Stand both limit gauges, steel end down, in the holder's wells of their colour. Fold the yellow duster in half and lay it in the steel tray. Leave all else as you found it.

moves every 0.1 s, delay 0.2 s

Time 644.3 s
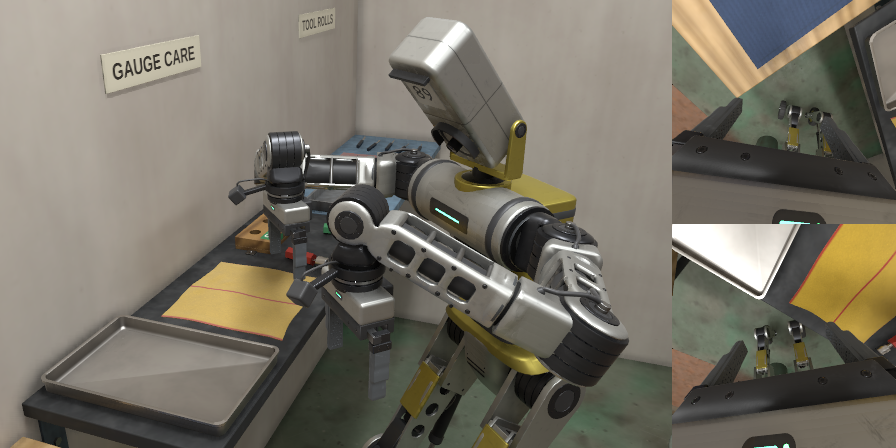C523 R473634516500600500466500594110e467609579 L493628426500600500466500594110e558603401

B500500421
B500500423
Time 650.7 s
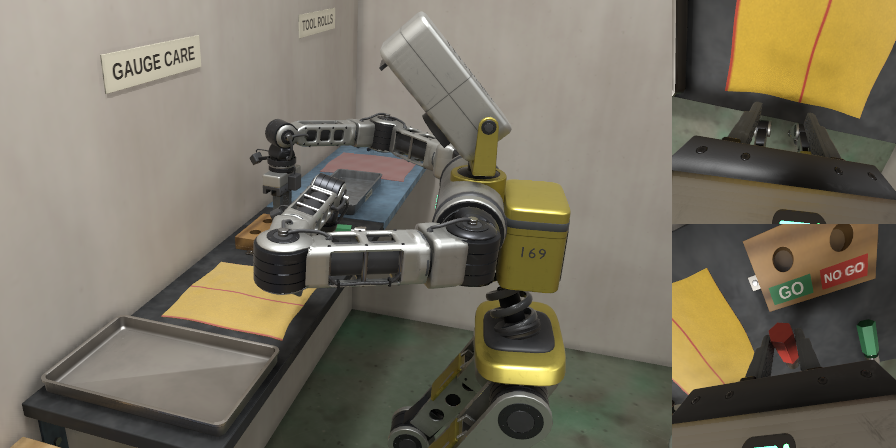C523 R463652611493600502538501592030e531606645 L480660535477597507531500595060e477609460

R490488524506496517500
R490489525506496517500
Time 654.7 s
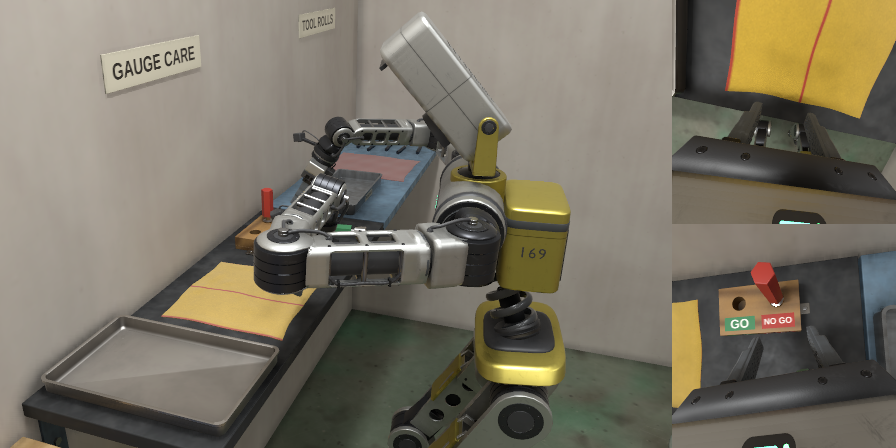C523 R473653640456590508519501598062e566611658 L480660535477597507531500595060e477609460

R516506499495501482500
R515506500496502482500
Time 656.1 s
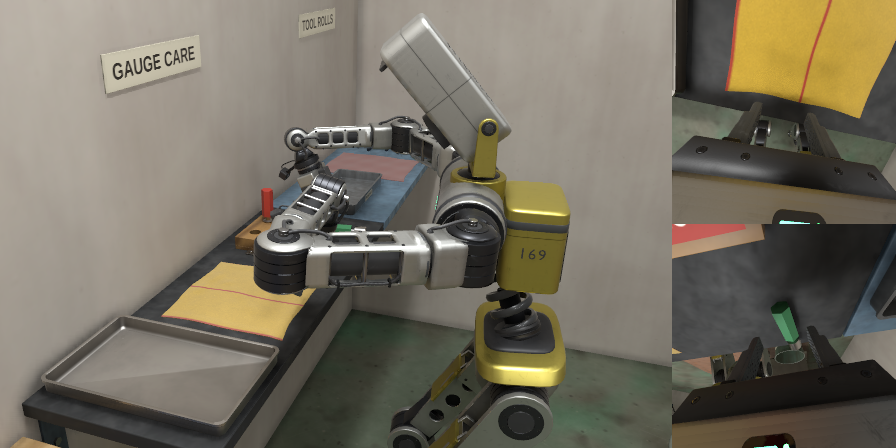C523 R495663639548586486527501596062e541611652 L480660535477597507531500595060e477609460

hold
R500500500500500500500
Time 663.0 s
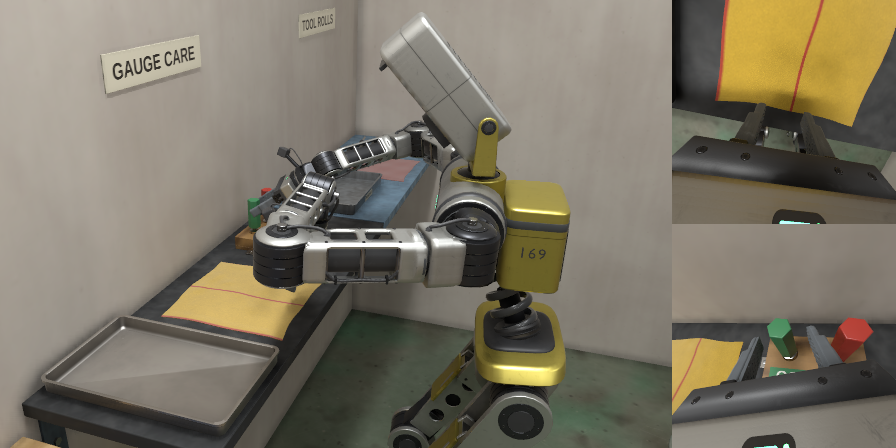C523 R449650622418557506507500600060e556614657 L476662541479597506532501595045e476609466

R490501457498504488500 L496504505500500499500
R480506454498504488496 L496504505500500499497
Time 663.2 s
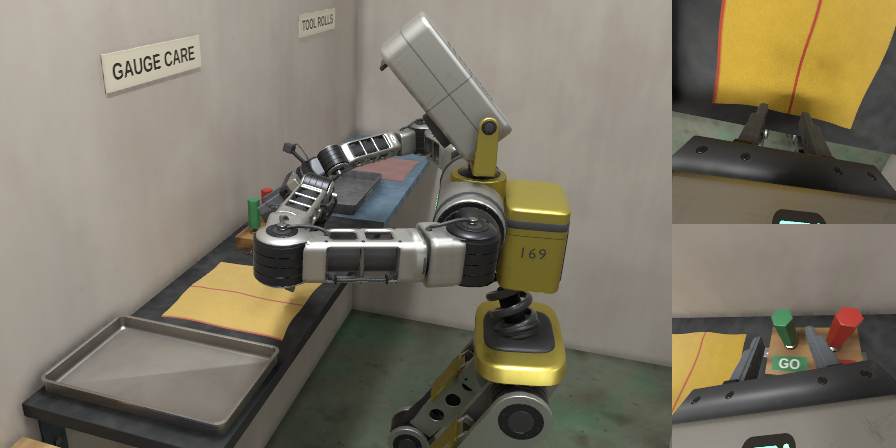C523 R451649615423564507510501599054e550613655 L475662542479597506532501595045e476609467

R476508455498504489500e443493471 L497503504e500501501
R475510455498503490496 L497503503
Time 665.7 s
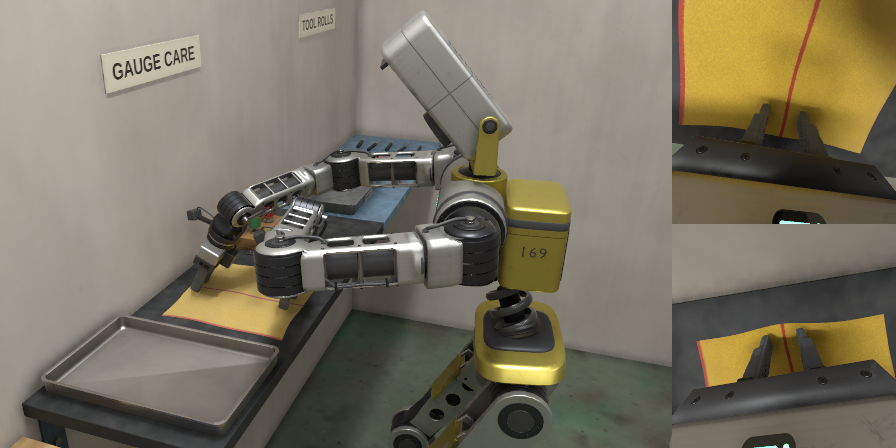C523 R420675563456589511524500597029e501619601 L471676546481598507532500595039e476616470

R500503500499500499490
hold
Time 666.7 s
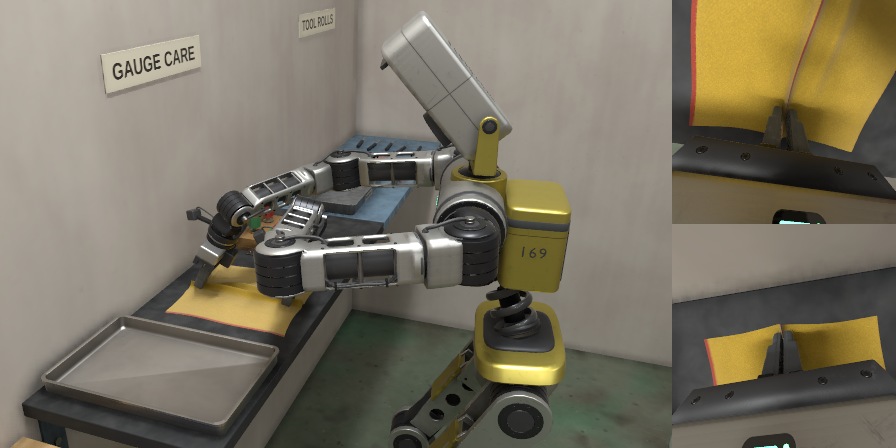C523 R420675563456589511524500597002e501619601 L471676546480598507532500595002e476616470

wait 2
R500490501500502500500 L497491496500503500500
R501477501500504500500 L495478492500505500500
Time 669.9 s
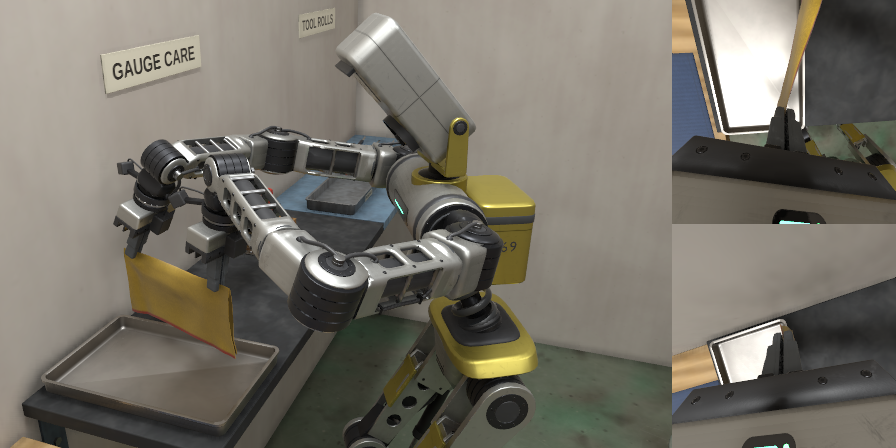C523 R397634504457589516534500594002e460597559 L444635477482598510550500587002e497600419

B523501558
L500500500499500500500 B519501548
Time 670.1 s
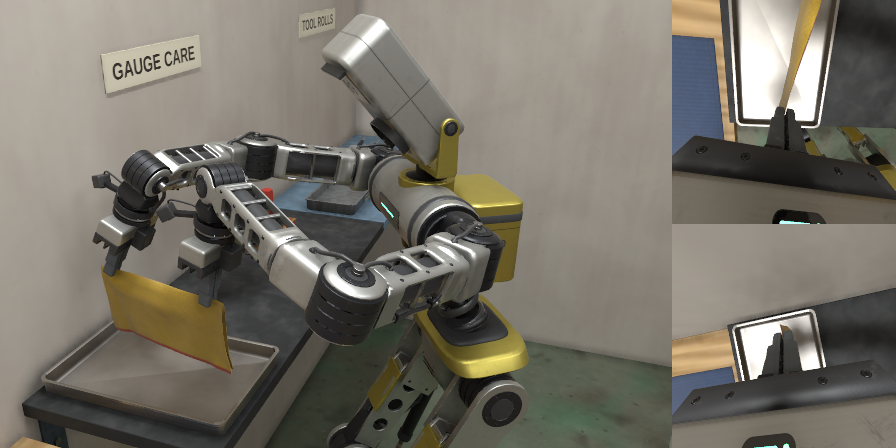C523 R395634491456589512527500596002e451597548 L444635467481598509543500590002e503600412

B514501536
R500500501 B509500524
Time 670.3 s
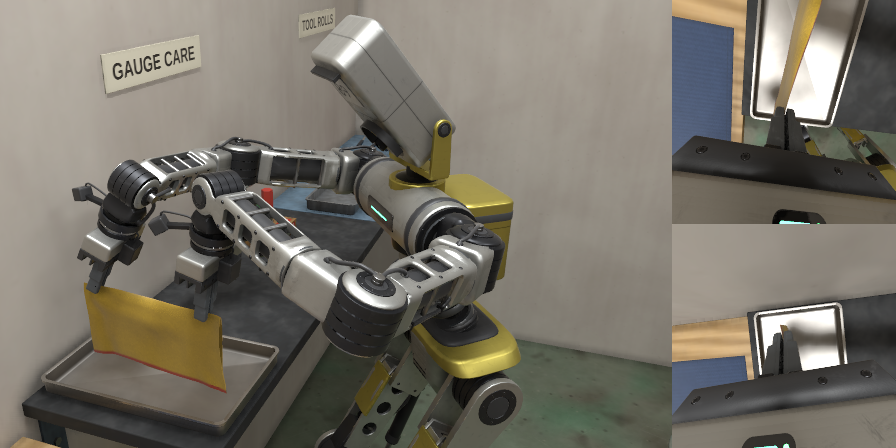C523 R394634478456589509520500598002e446597539 L445635458481598507536500593002e507600408

L501500501 B504500511
R499500503 L500500502
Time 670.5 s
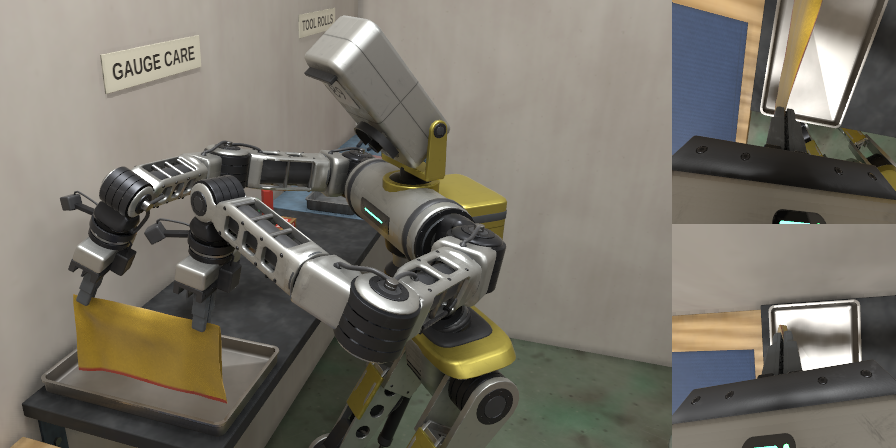C523 R394634471455589507516500599002e443597534 L445635453481598506532500595002e510600406

hold
hold
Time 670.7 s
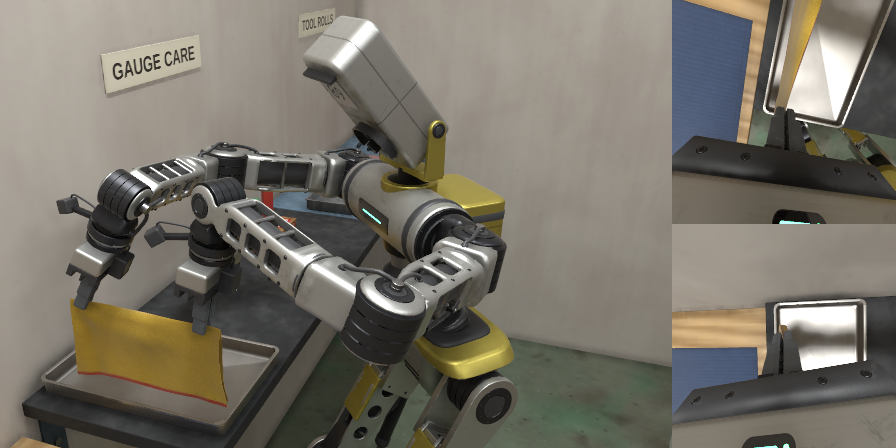C523 R394634471455589507515500599002e442597534 L446635453480598506532501595002e510600406

R500500499 L500500500
hold
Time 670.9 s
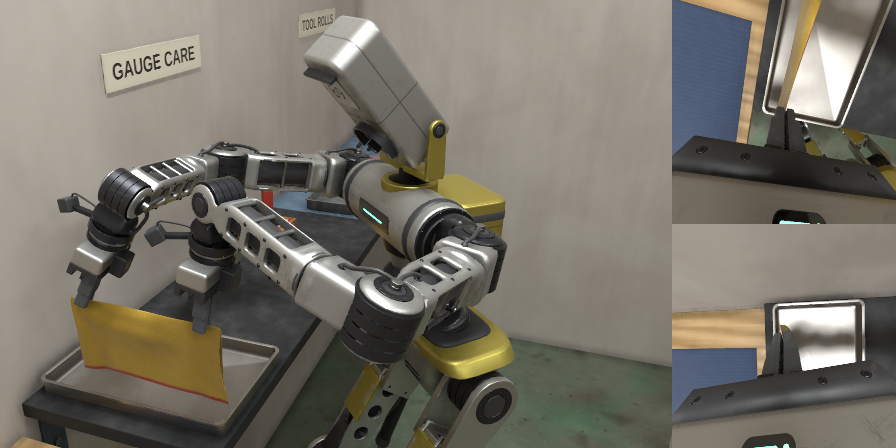C523 R394634471455589507515500599002e442597534 L446635454480598506532501595002e510600406

hold
L500500500
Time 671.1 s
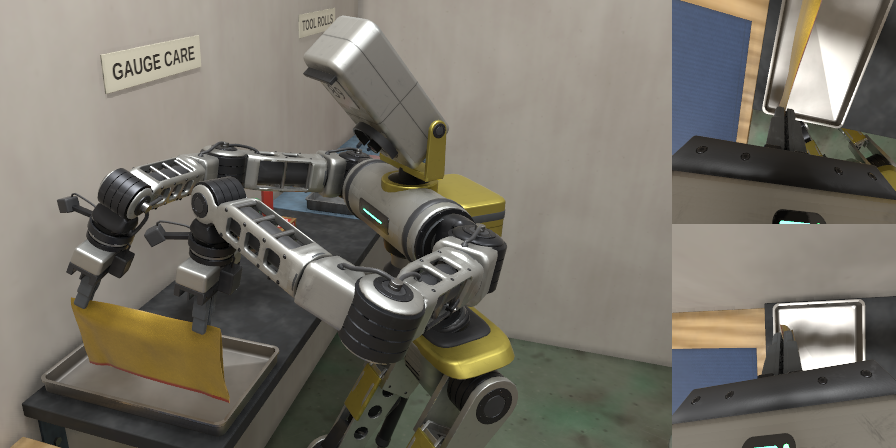C523 R394634471455589507515500599002e442597534 L446635454481598506532501595002e510600406

hold
hold
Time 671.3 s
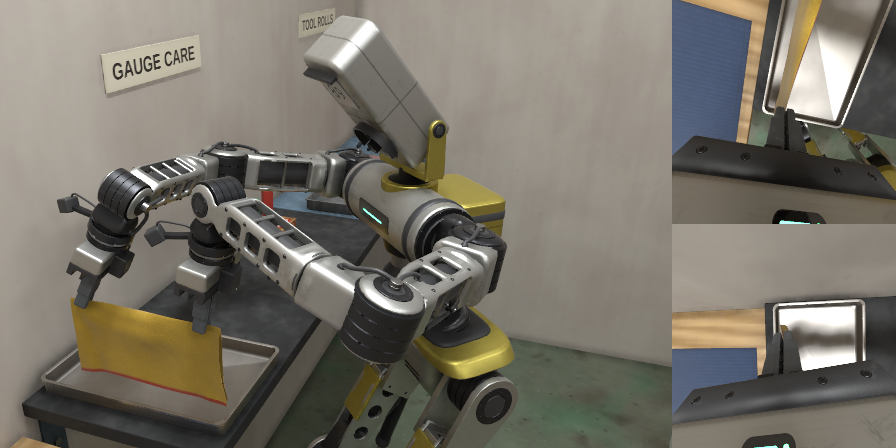C523 R394634471455589507515500599002e442597534 L445635454480598506532501595002e510600406

hold
hold
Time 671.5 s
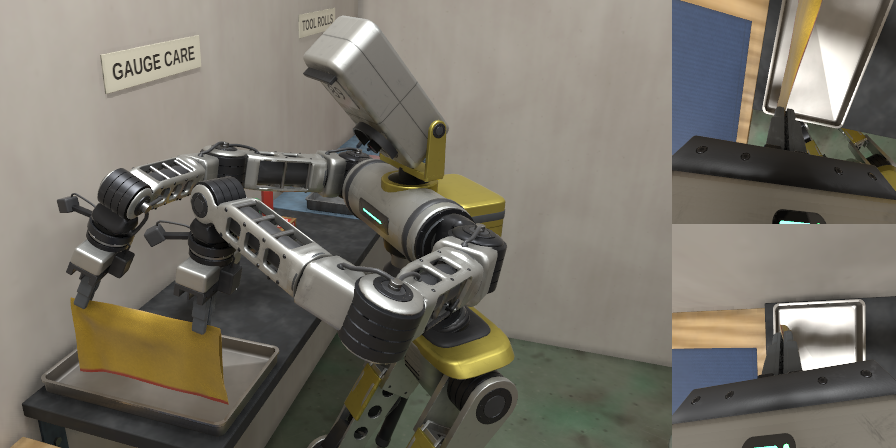C523 R394634471455589507515500599002e442597534 L445635454480598506532501595002e510600406

R488503499499500500500 L488502499
R478507500498500501500 L478506500499500501500
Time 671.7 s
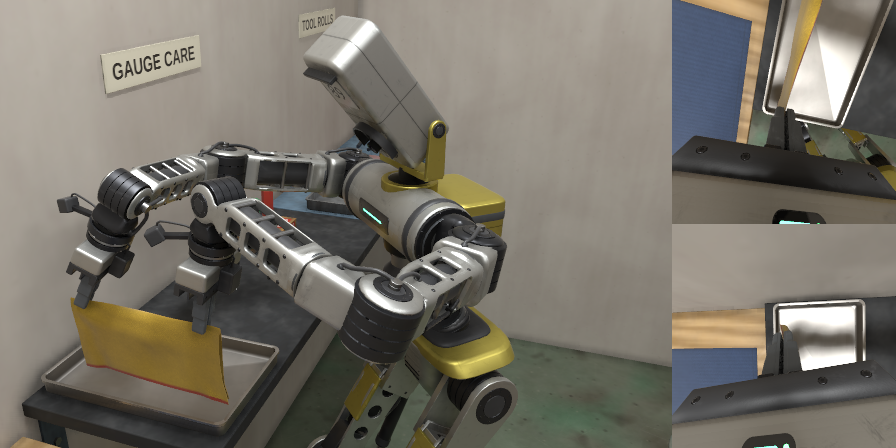C523 R394634471455589507515500599002e442597534 L445635454480598506532501595002e510600406

R484516508496500502500 L486516508496500502500
R498522517494500503500 L499523517494500502500
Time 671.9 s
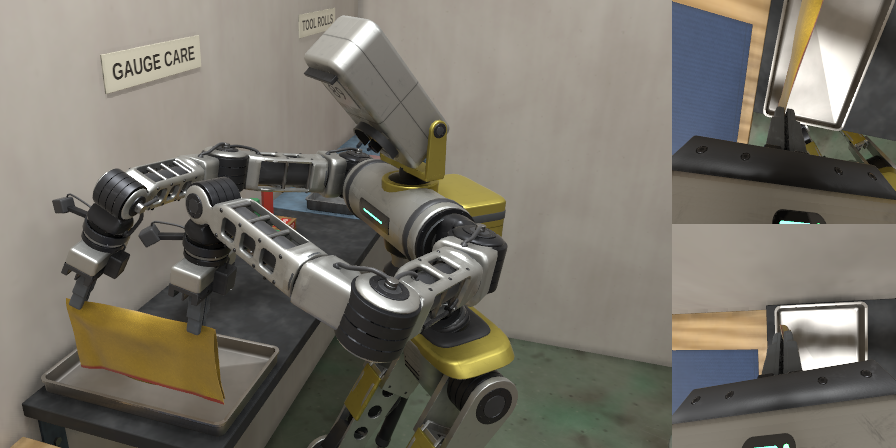C523 R389635471455589506515501599002e443598533 L441636453480598506532501595002e507601408

R505526524493500503500 L506526523492500503500
R508529526492500503500 L509529525491500503500
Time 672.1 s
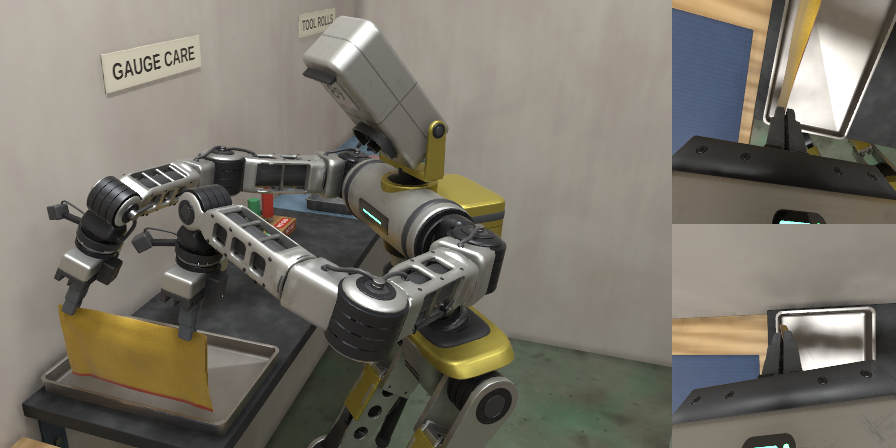C523 R389642475452588501515507599002e439600541 L440642458478598500532508594002e505602409

R509530526491500503500 L510529525492500503500
R509528526491500503500 L509527525492500503500
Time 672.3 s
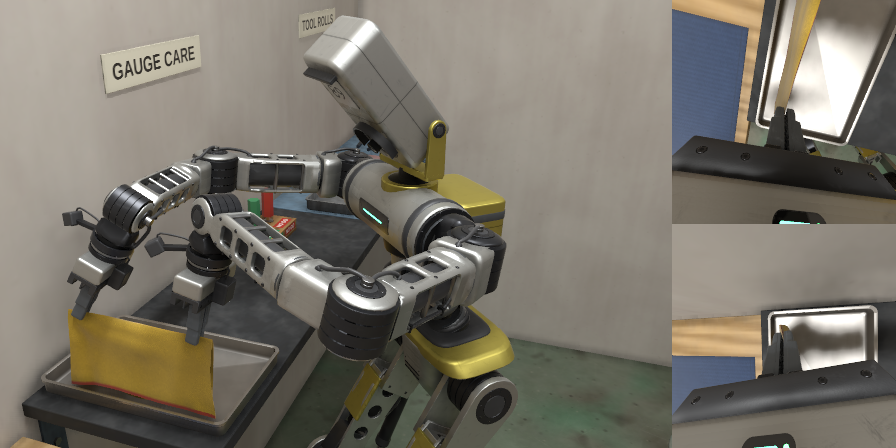C523 R391648481450587495515514598002e434604551 L442649464476597493532515594002e502603411

R509525524491500503500 L509525524491500503500
R508524523491500503500 L508523523491500503500
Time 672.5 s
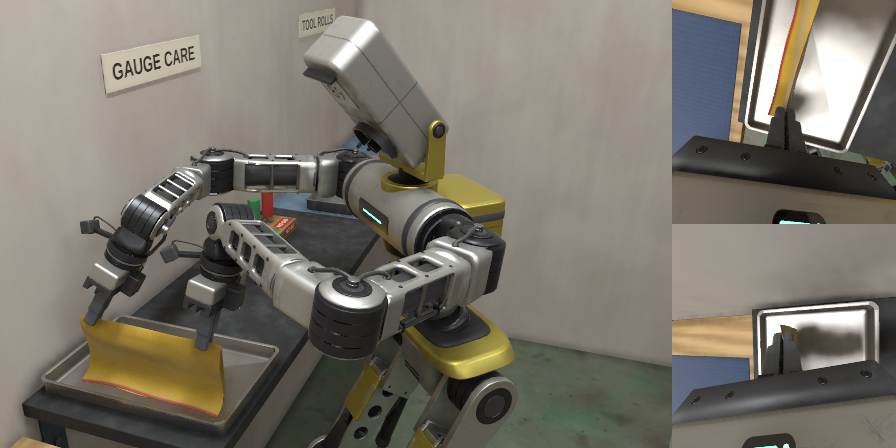C523 R393654487448585489514521597002e432608562 L444655469473595487531522592002e498604414

R508523523491500503500 L508522522492500503500
R508523523491500503500 L508522521492500503500
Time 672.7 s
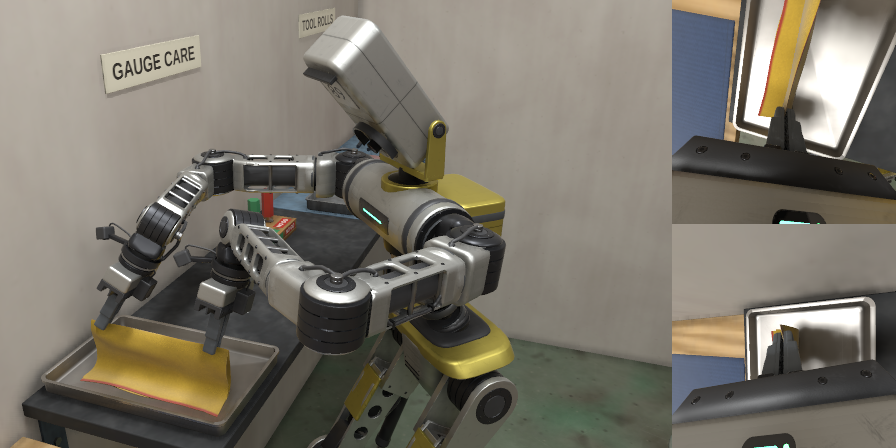C523 R394658490447583484514527595002e432611571 L445659473472594482531527591002e494605419

R507521521492500502500 L508521520492501503500
R506518518494501502500 L507518518493500502500
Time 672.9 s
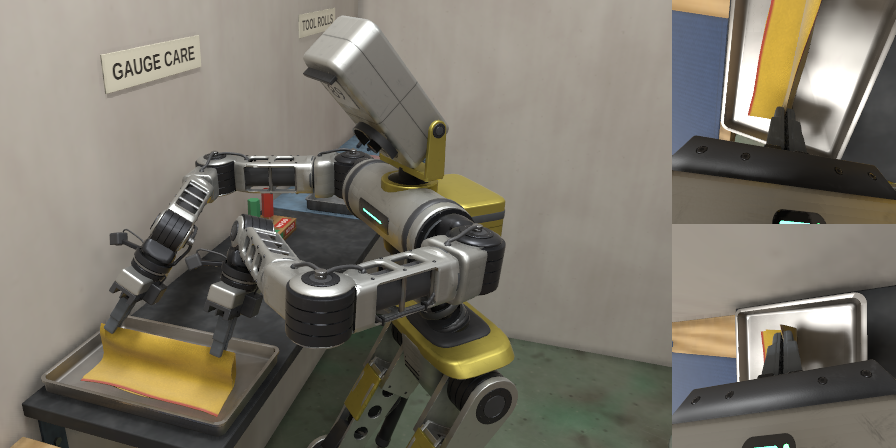C523 R396664497445580477513535593002e432615579 L447665479469592474530535589002e490607424

R504513512496501502500 L505513513495500501500
R502506506498500501500
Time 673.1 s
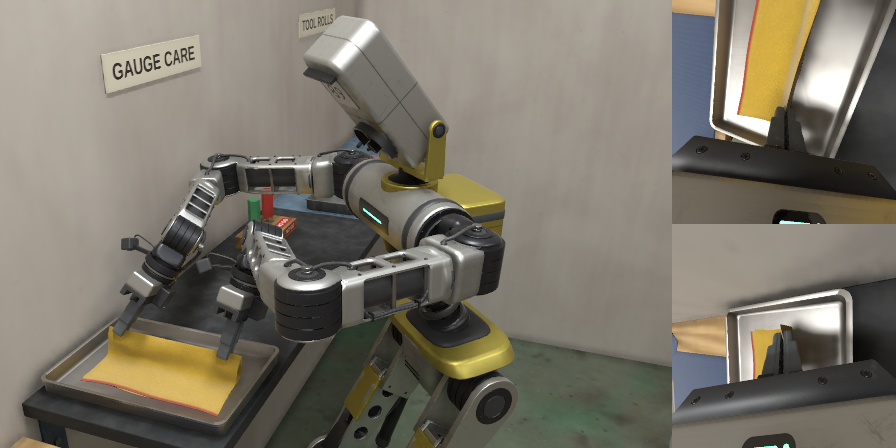C523 R397667500444579475513538591002e434617585 L449668482468590471530539587002e486608429

L501501501
hold
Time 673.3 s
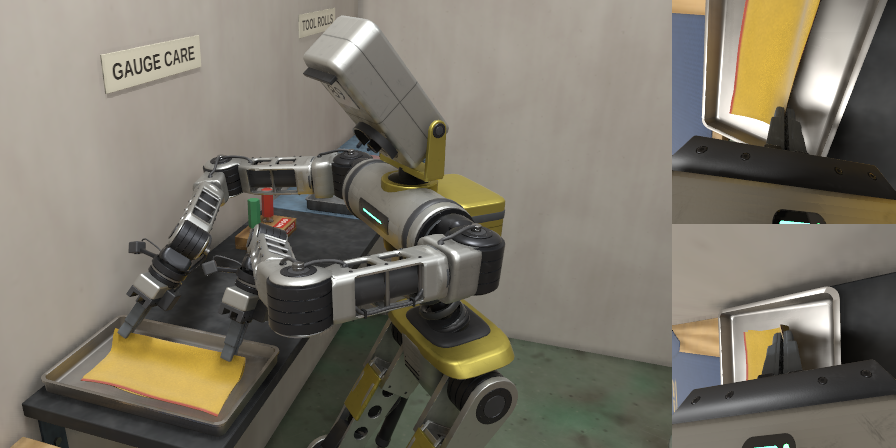C523 R398669501443578473513540591002e434619587 L449669483467589469530541586002e485609431

L500500500500500500500
hold
R500500500500500500516 L500500500500500500516
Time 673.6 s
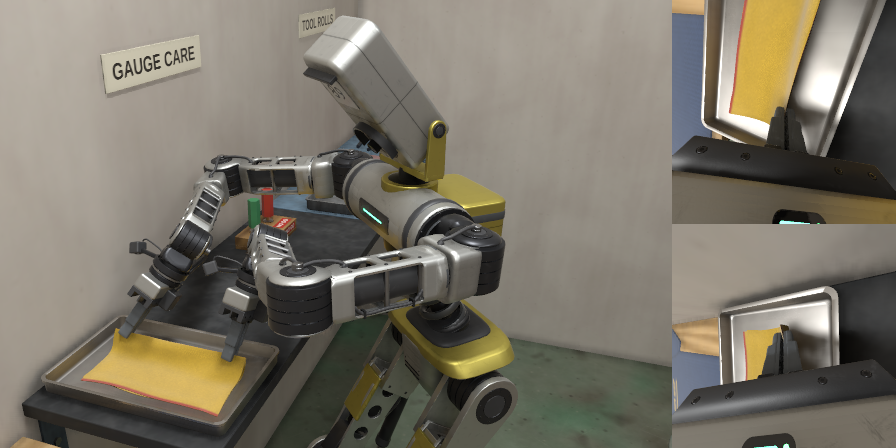C523 R398669501443578473513540591002e434619587 L449669483467589469530541586002e485609431

hold
R500499502 L501499502
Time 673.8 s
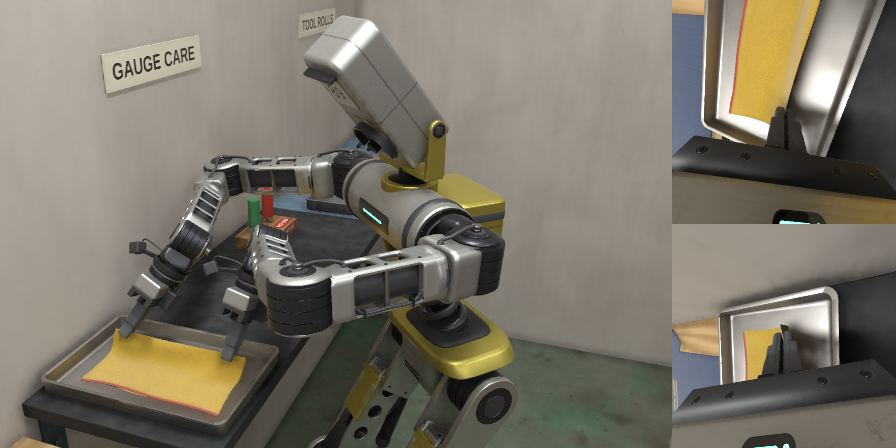C523 R398668501443578473513540591016e434618587 L449669483467589469530541586018e485609431

R500498503 L501497503
R501495503500500500507 L501495503500500500506
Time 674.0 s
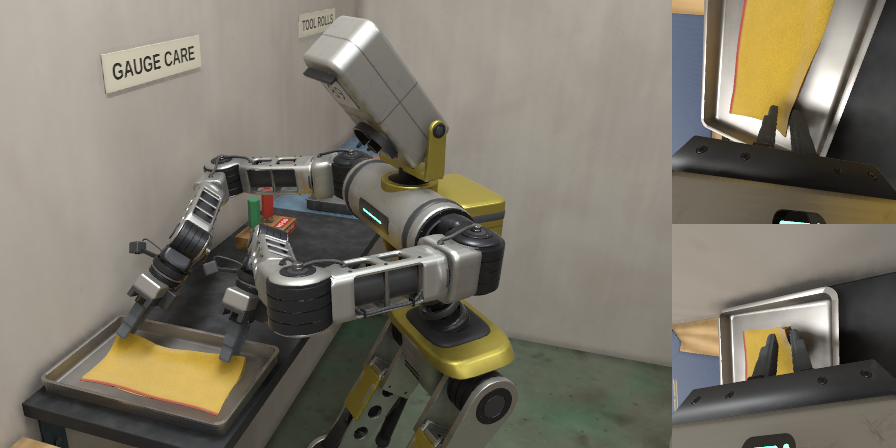C523 R398668502443578473513540591018e434618588 L449669484467589469530541586018e485609432

R504487505 L503487505
R507477507502500499518 L507478507502500500519
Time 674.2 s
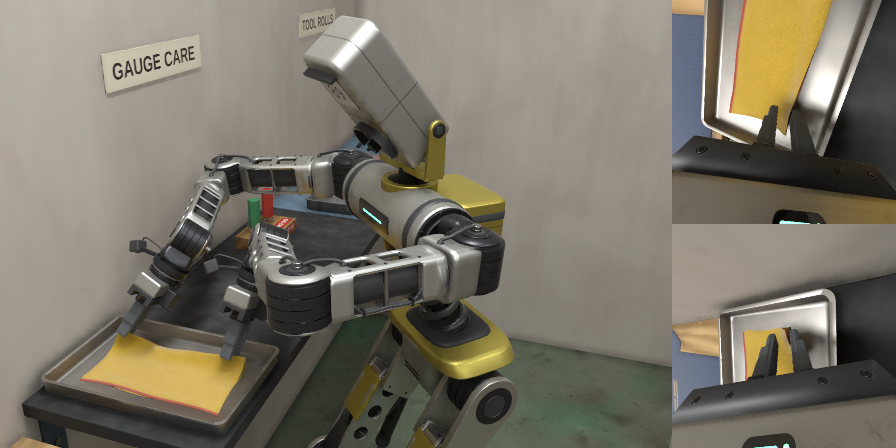C523 R398667502443578473513540591025e434618589 L449668484467589469530541586024e484608432

R514470500506500498500 L514470501506500498500
R521466490510500496518 L521466490510500496518
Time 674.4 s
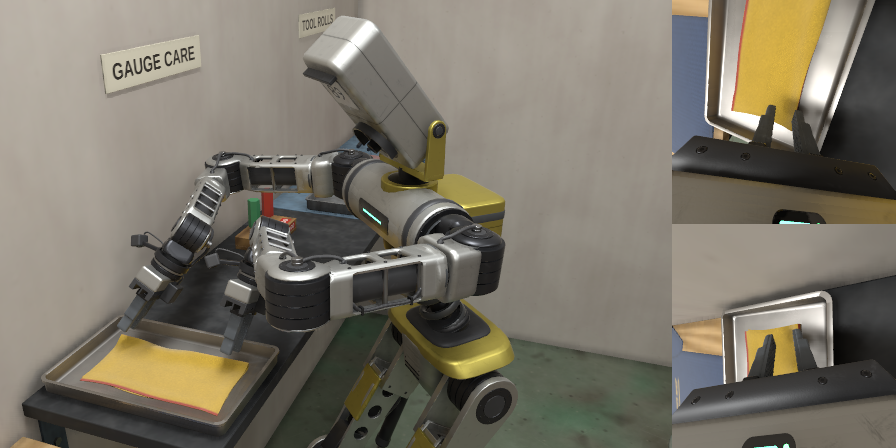C523 R399663504444579474513539591043e435616590 L451663486467590470530540587043e484606432

R525466483513500495500 L524465483513500495500
R524468482513500495509 L524468483513500495509
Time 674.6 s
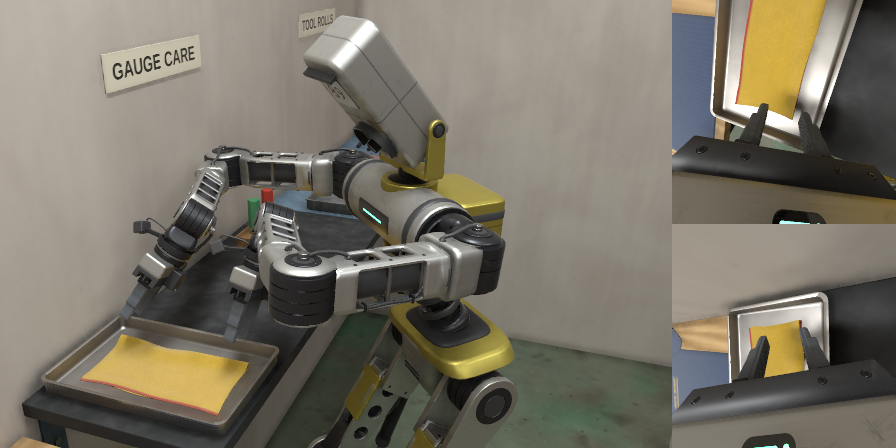C523 R404655502446582480514532594061e433611585 L455656484470592477531533589061e488603427

R519474486511500496500 L519475486510500496500
R513482490508500497500 L514483490507500497500
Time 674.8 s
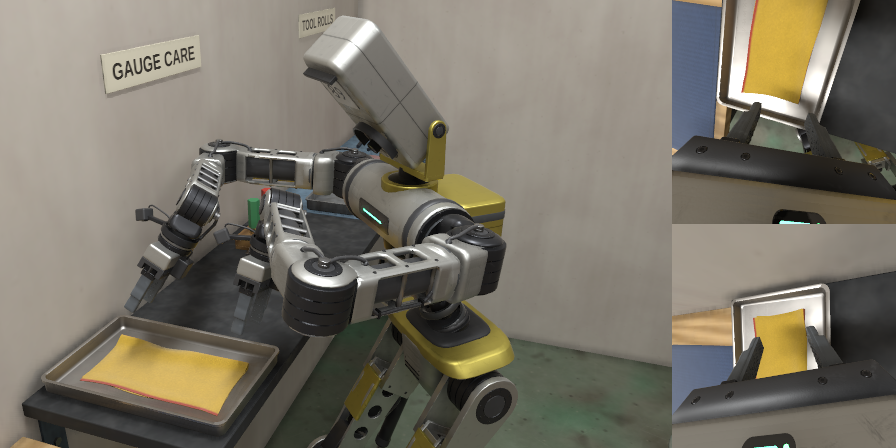C523 R409648498449585488514522596070e432606577 L461649481473595486532522592070e495602419

R507491495 L507491495504500498500
hold
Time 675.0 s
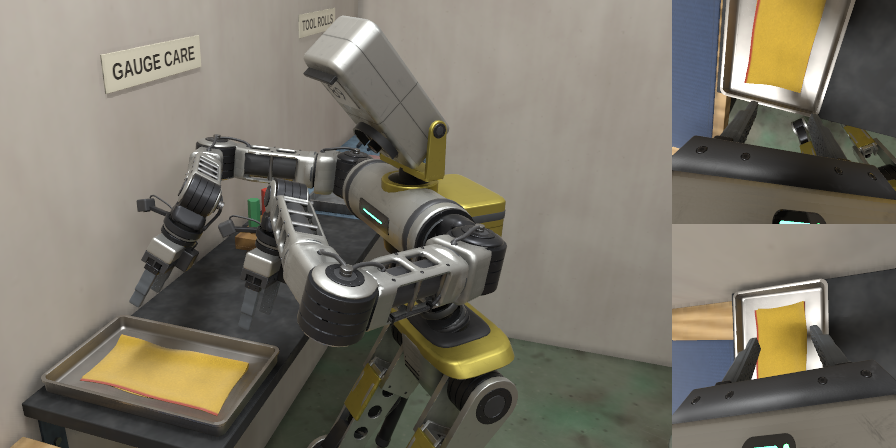C523 R412644496451587494515515598070e432602571 L464645478475596492532516593070e499601414

R500500500500500500500
L500500500
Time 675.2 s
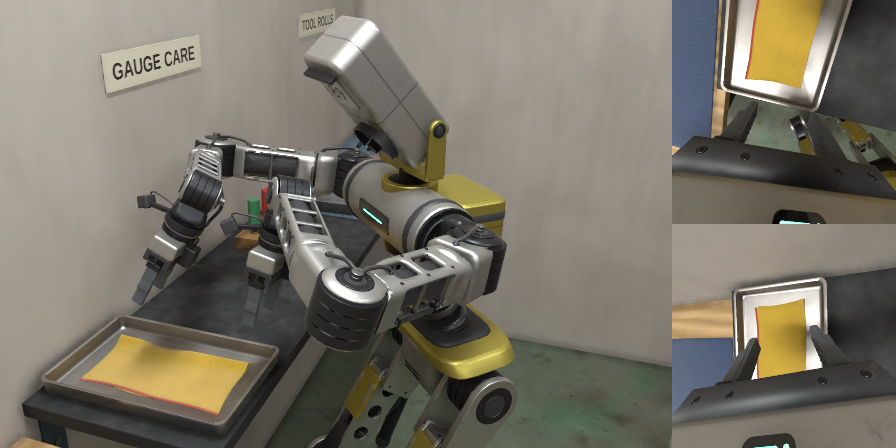C523 R413643496451587494515515598070e432602570 L464644478476597493532515593070e500601413

hold
hold
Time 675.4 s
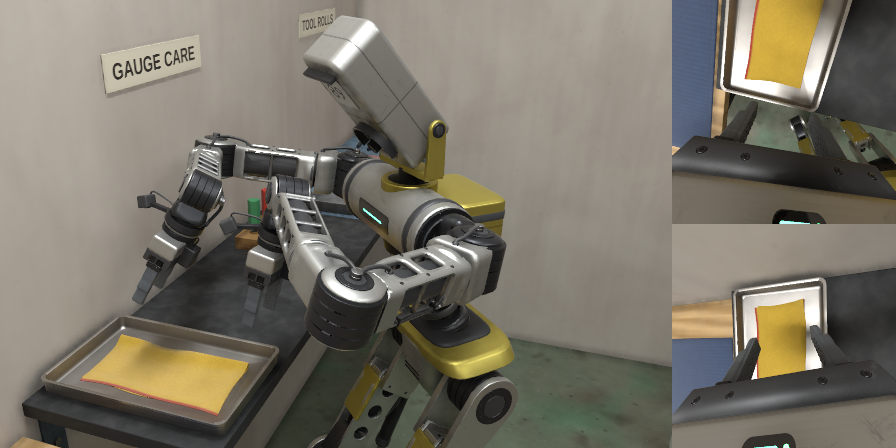C523 R413643496451587495515515598070e432602570 L465644478476597493532515594070e500601414

hold
hold
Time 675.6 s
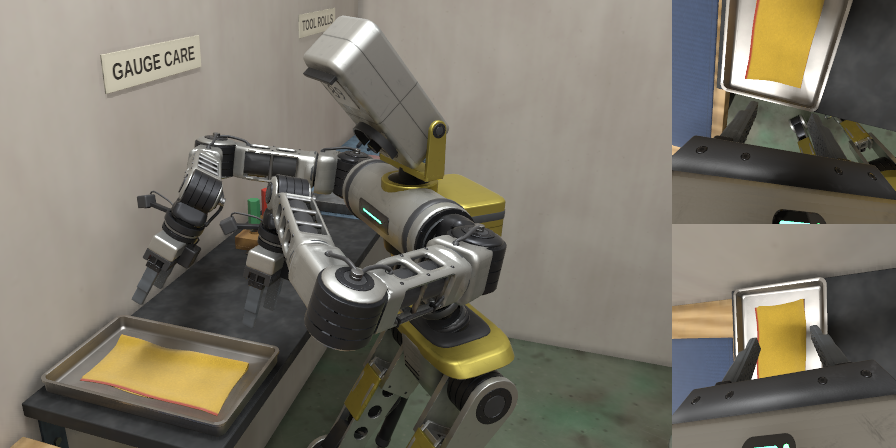C523 R413643496451587495515515598070e432602570 L465644478476597493532515594070e500601414

hold
hold
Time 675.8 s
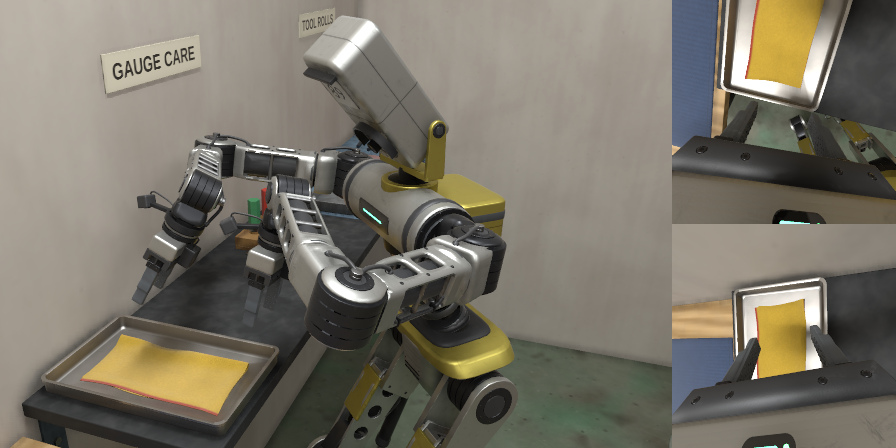C523 R413643496451587495515515598070e432602570 L465644478476597493532515594070e500601414

hold
hold
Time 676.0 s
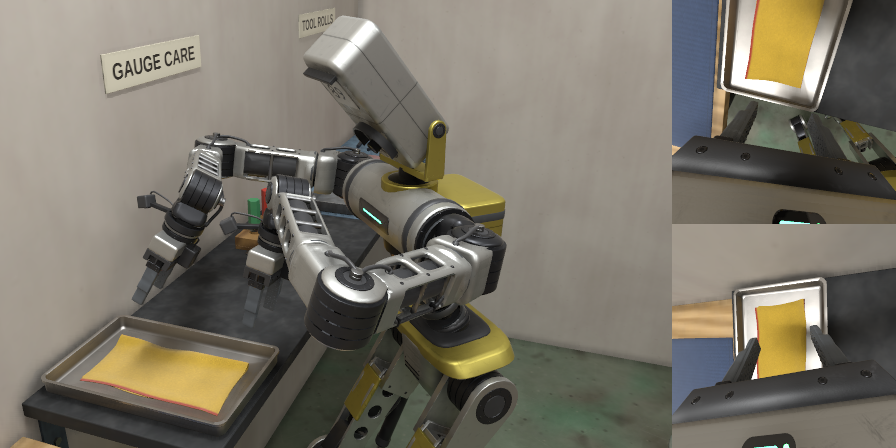C523 R413643496451587495515515598070e432602570 L465644478476597493532515594070e500601414

hold
hold
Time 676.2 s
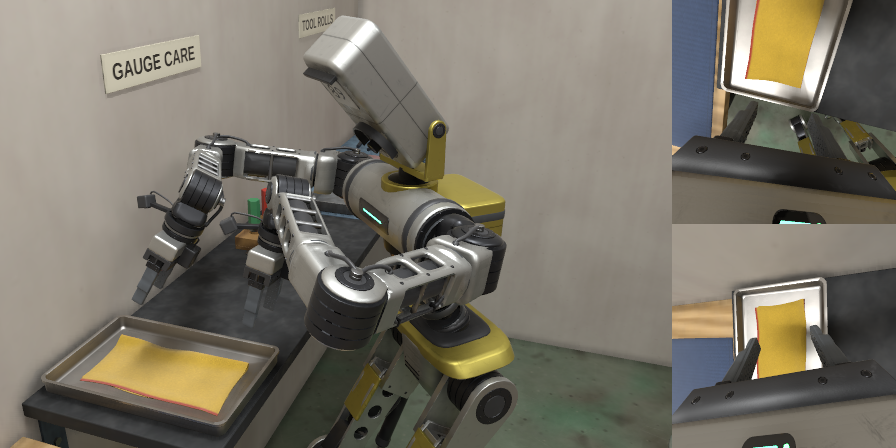C523 R413643496451587495515515598070e432602570 L465644478476597493532515594070e500601414

done
